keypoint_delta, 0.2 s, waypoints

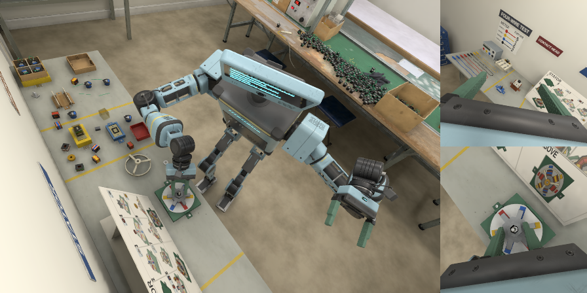R 43 899 400, 7 87 -49, -99 -1 -16, 39. L 503 580 184, -43 32 -84, -90 -22 38, 110. Base. Camera 968, 19 79 58, 97 -23 0

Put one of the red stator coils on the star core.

R492467507500500500500501501 L500500500 B500501500
